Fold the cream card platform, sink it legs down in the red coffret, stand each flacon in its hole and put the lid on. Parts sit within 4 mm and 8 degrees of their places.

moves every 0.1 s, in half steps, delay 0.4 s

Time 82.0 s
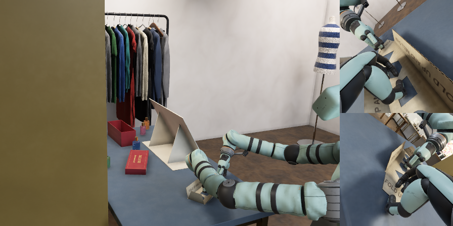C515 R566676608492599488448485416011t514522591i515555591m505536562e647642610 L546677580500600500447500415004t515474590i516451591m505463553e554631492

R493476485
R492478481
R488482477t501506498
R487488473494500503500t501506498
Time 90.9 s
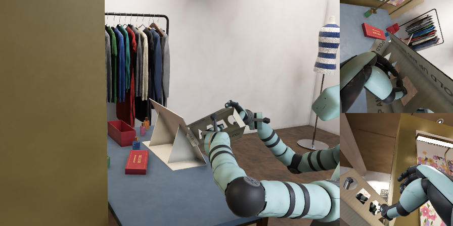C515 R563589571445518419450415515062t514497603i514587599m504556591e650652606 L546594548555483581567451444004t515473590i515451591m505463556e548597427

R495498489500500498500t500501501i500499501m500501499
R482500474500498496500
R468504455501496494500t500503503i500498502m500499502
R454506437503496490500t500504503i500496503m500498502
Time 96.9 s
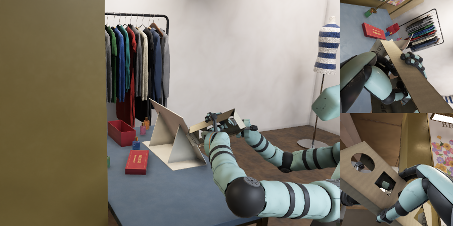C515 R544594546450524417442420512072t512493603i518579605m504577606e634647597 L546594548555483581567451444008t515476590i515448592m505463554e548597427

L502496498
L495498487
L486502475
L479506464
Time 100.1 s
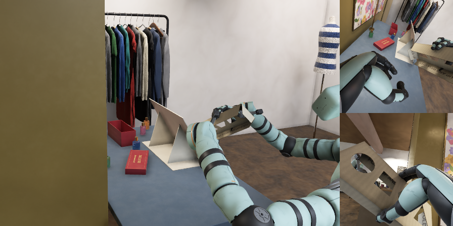C515 R553591552470548418426434489072t512493603i518578605m504577606e638631608 L538598520568543559571477434010t515477590i514444592m505464562e551608417

R494514481528506479500 L501484472485510531500
R495510491526508478500 L499482470485510531500
R494506499526510480500 L499482468485508531500
R495504506528514481500 L497482464483508531500
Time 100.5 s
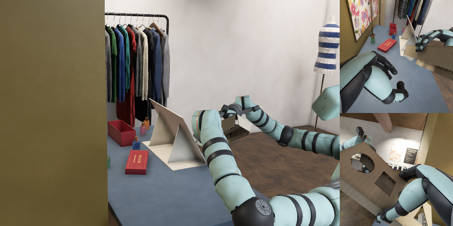C515 R550596543484567428415453475072t512493603i518578605m504577606e633618606 L539597515560565547570486430010t515477590i514444592m505464562e551603418

R497502512528516483500i499478500 L494482459483508529500
R496498518528518485500 L492480457481508528500
R498492524525520486500 L492480455481508530500
R499486530525522488500 L493480451481508530500
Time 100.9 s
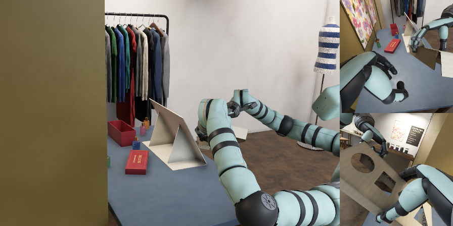C515 R548600541494582444408474472072t512493603i518578605m504577606e629605603 L537594508545582535567494426010t515477590i514444592m505464562e553599417

R501482532525522488500 L493478449481506528500
R503476536525524490500 L491478447481506528500
R504472539525528494500 L493480447481506526500
R506468541522528496500 L496484457484504521500
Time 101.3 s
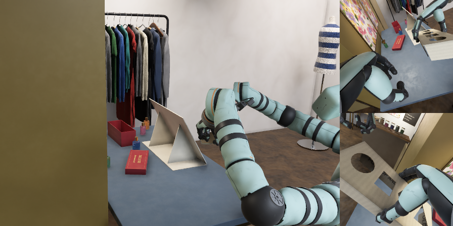C515 R547601545499593462402491481072t512493603i518578605m503577606e629594600 L534591498527594520563499423010t515477590i514444592m505464562e555594414

R508462545522528496500 L497488472489504513500
R510460545520528498500 L499492486493502507500
R512460543518526500500
R511466535516522500500
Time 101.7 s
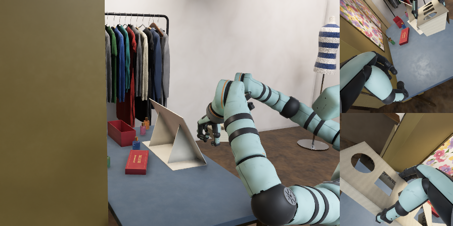C515 R547597554501598480400501500072t512493603i517578605m503577606e630583596 L531587485507600506560501420010t515477590i514444592m505464562e560591410

R510474523512516499500
R507486511
R504494502
hold
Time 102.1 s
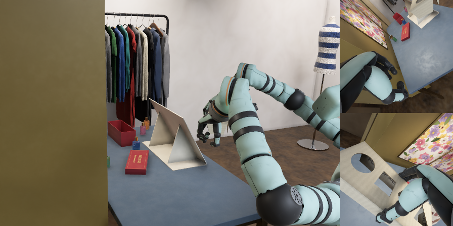C515 R548589564500600495402501521072t512493603i518578605m503577606e632574593 L530586481500600500558500419010t515477590i514444592m505464562e561590409

hold
R504496500
hold
B500498502
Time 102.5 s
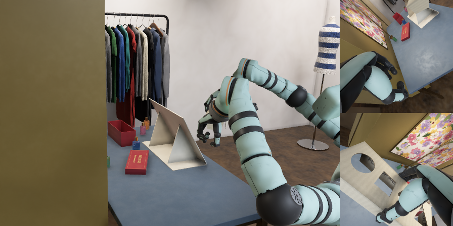C515 R549586568500600500404500528072t512493603i518578605m503577606e633571591 L530586481500600500558500419010t515477590i514444592m505464562e561590409

B501492507
B501484513
L505494507 B502477520
B503469526
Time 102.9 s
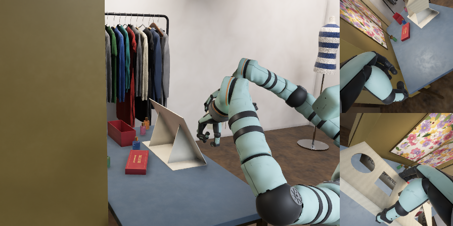C515 R549586568500600500404500528072t512493603i518578605m503577606e633571591 L530586481500600500558500419010t515477590i514444592m505464562e561590409

B504462532
B505456538
B506450542
B507445547
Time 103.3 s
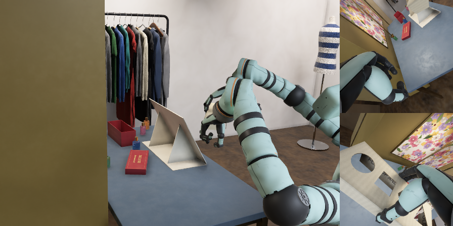C515 R549586568501600500403500524072t512493603i518578605m503577606e632571596 L533586481500600501561500421010t515477590i514444592m505464562e567590410

B507441551
B508437554
B508434556
B508432558
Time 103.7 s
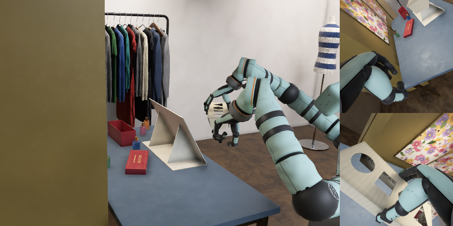C515 R549586571500600500401500513072t512493603i518578605m503577606e629571608 L544586482500600501570500429010t515477590i514444592m505464562e585590416

B509432558
B509431559
B509432558
B509434556
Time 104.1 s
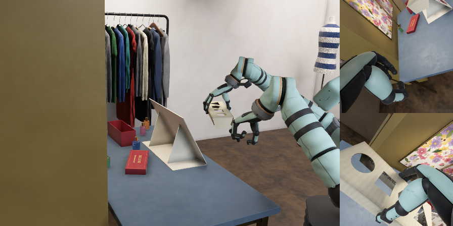C515 R549586574500600500400500496072t512493603i518578605m503577606e621571624 L558586486500600500581500441010t515477590i514444592m505464562e610590428

B508437554
B507441551
B507445547
B506450543
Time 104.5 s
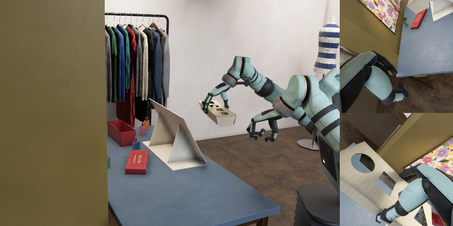C515 R548586578500600500402500478072t512493603i518578605m503577606e610571640 L573586493500600500590500457010t515477590i514444592m505464562e635590445

B505455538
B504462532
B503469527
B502476521
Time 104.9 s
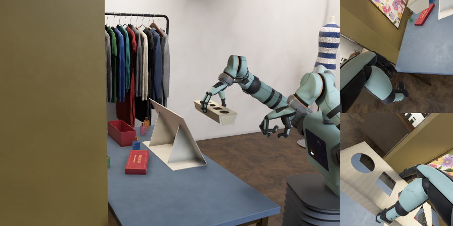C515 R546586582500600500407500463072t512493603i518578605m503577606e598571652 L585586502500600500596500472010t515477590i514444592m505464562e654590464

B502483514
B501491507
B501497502
B502496500
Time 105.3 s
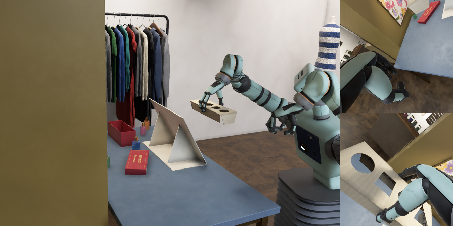C515 R545586584500600500412500453072t512493603i518578605m503577606e589571659 L592586509500600500598500482010t515477590i514444592m505464562e664590477

B505490499
B508484499
B511479500
B514474500
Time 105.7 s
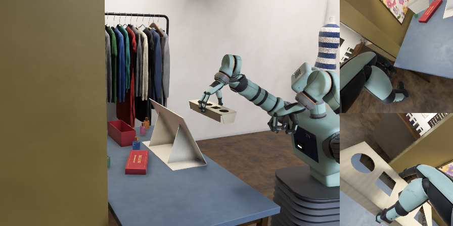C515 R545586585500600500413500451072t512493603i518578605m503577606e587571661 L593586511500600500599500485010t515477590i514444592m505464562e667590481

B516469500
B518464500
B521460500
B523456499
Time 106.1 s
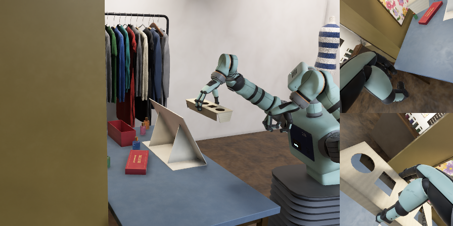C515 R540586590500600500413500451072t512493603i518578605m503577606e582571667 L589586516500600500599500485010t515477590i514444592m505464562e661590487

B524452499
B526448500
B528445500
B530443499
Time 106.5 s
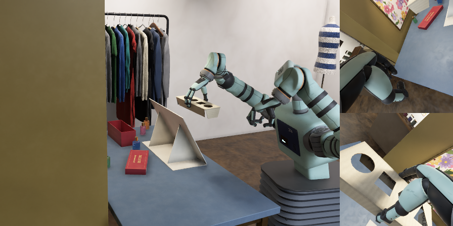C515 R529586604500600501413500451072t512493603i518578605m503577606e571571681 L578586530500600501599500485010t515477590i514444592m505464562e650590501

B531441499
B531439500
B532437500
B533436499
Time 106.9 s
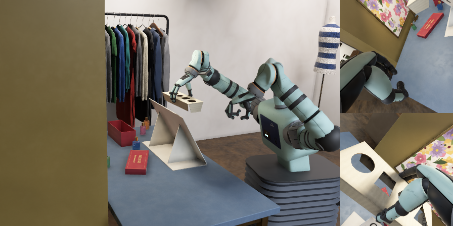C515 R513586625500600500413500451072t512493603i518578605m503577606e555571701 L562586550500600500599500484010t515477590i514444592m505464562e635590521

B533436499
B532437500
B532437500
B532438499
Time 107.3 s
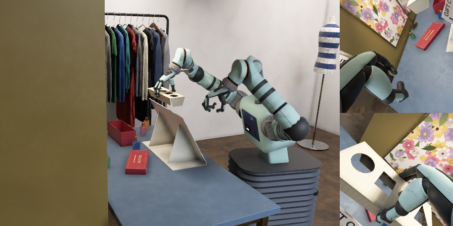C515 R494586649500600501413500451072t512493603i518578605m503577606e537571726 L543586574500600500599500484010t515477590i514444592m505464562e616590546

B531440499
B530442500
B528444500
B527447499
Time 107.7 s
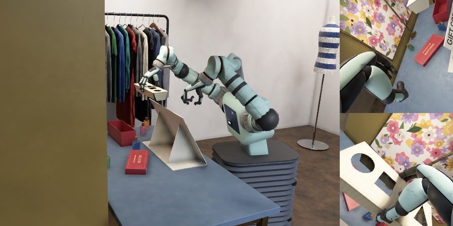C515 R475586674500600500413500451072t512493603i518578605m503577606e517571751 L523586600500600500599500484010t515477590i514444592m505464562e596590571

B526450499
B524454500
B521458500
B519462500
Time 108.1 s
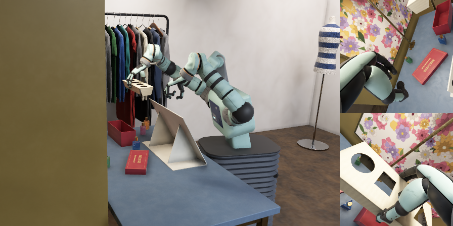C515 R456586698500600500412500452072t512493603i518578605m503577606e499571774 L504586623500600500599500484010t515477590i514444592m505464562e578590594

B517466500
B515471500
B512477500
B509482499
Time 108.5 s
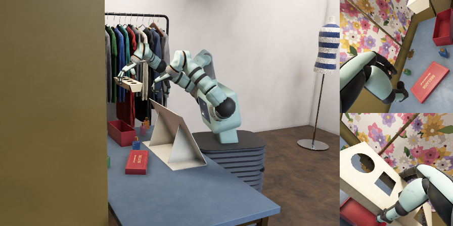C515 R442586717500600500412500452072t512493603i518578605m503577606e485571793 L490586642500600500599500484010t515477590i514444592m505464562e563590613

B507487499
B504493500
hold
hold
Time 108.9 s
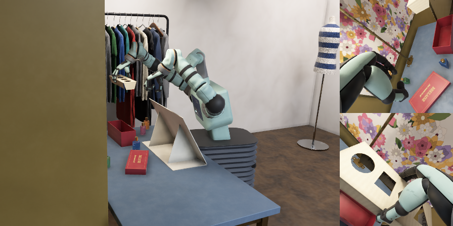C515 R433586729500600500412500452072t512493603i517578605m503577606e476571805 L481586654500600500599500484010t515477590i514444592m505464562e554590624

hold
hold
hold
hold
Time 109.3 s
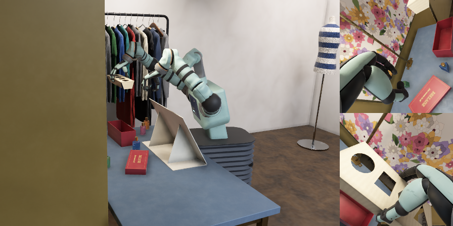C515 R430586732500600500412500452072t512493603i518578605m503577606e473571808 L478586658500600500599500484010t515477590i514444592m505464562e551590628

hold
hold
hold
hold
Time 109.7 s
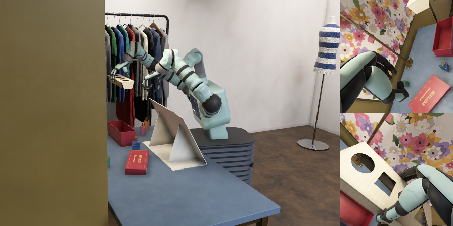C515 R430586732500600500412500452072t512493603i518578605m503577606e473571808 L478586657500600500599500484010t515477590i514444592m505464562e551590628

hold
hold
R504518500498500500500
R506542497494500497500
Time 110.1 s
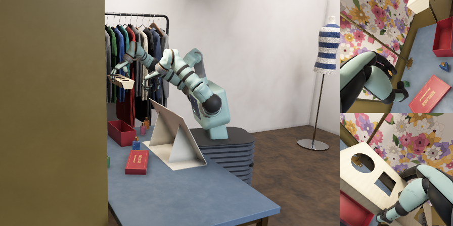C515 R431586732500600500412500452072t512493603i518578605m503577606e473571808 L479586657500600500599500484010t515477590i514444592m505464562e551590628

R505566494490502495500
R505582494490502495500
R507590493490500495500
R509592491488500495500
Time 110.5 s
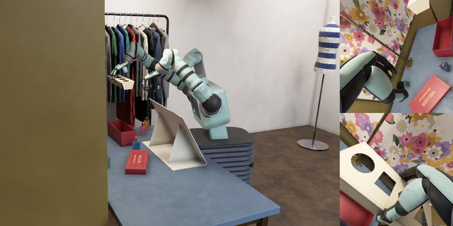C515 R431588731500600500412500452072t512493603i518578605m503577606e473572809 L479586657500600500599500484010t515477590i514444592m505464562e551590628

R509594491488502495500
R507594493488502495500
R507588493490500495500
R504582496492500495500
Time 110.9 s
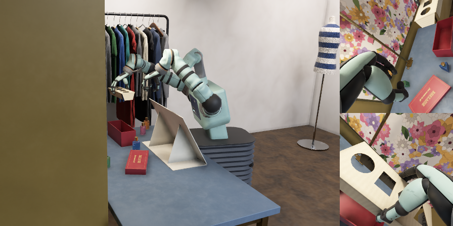C515 R432606729503600493412500453072t512493603i517578605m503577606e468581814 L478586657500600500599500484010t515477590i514444592m505464562e551590628

R504564498
R504544500
R502522502
hold
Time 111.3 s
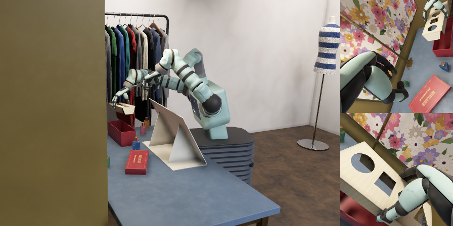C515 R433627726507599485412499453072t512493603i518578605m503577606e464593817 L478586657500600500599500484010t515477590i514444592m505464562e551590628

hold
hold
hold
hold
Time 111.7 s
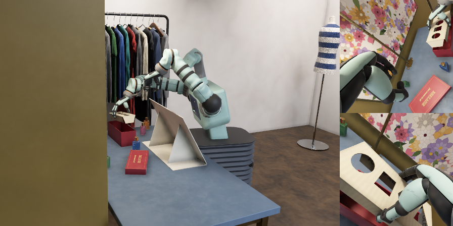C515 R433638726508598483411500454072t512493603i518578605m503577606e463600818 L478586657500600500599500484010t515477590i514444592m505464562e551590628

R502496504
hold
hold
hold
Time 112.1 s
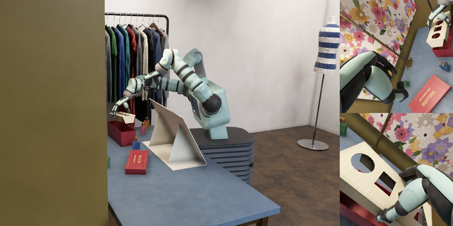C515 R433638726508598483411500454072t512493603i518578605m503577606e463600818 L478586657500600500599500484010t515477590i514444592m505464562e551590628

R500510504
R497522506500500502500
R500526504
R502524502
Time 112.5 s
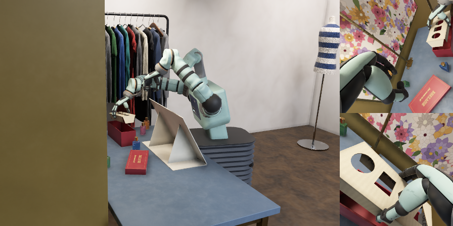C515 R433638726508598483411500454072t512493603i518578605m503577606e463600818 L478586657500600500599500484010t515477590i514444592m505464562e551590628

R502522502
R502520502
R502510502
hold
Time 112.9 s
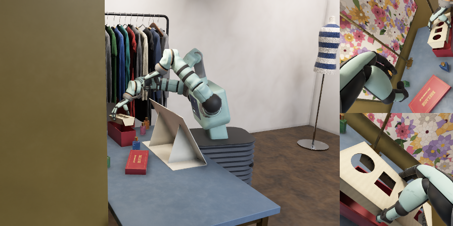C515 R433642726508598483411499454072t512493603i518578605m503577606e463603819 L478586657500600500599500484010t515477590i514444592m505464562e551590628

hold
hold
hold
hold
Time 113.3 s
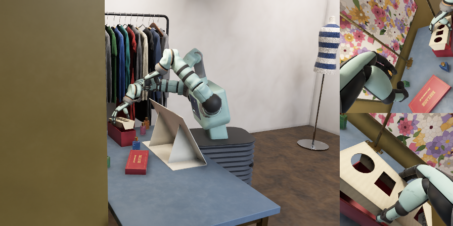C515 R433647726507598483411499454072t512493603i518578605m503577606e462605819 L478586657500600500599500484010t515477590i514444592m505464562e551590628

R499498510502500500500
R494498516504500502500
R494498518506502503500
R494500518508502503500
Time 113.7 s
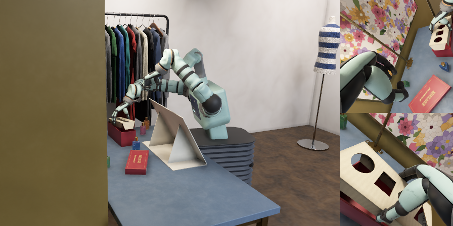C515 R433647726507598483411499454072t512493603i518578605m503577606e462605819 L479586657500600500599500484010t515477590i514444592m505464562e551590628

R494500516508500505500
R495500512508500505500
R497500508508500505500
R502502504506500503500
